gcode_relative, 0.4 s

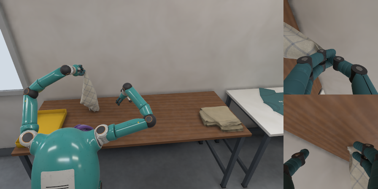R 474 -374 1031, 56 17 -81, -58 78 -24, 89, tips 0 -54 145, 12 53 147, -12 53 147. L 609 -56 1256, 86 -29 -41, 39 -12 91, 0, tips 0 1 143, 12 2 144, -12 0 145. Base. Camera -840 -391 1877, 85 -9 -52, -11 -99 0

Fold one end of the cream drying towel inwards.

T1 G91 G1 X-3.8 Y0.4 Z2.5 A1.6 B-1.3 C0.0 S89.9
T2 G91 G1 X-1.2 Y-1.6 Z13.9 A-0.2 B-1.9 C-1.1 S0.0
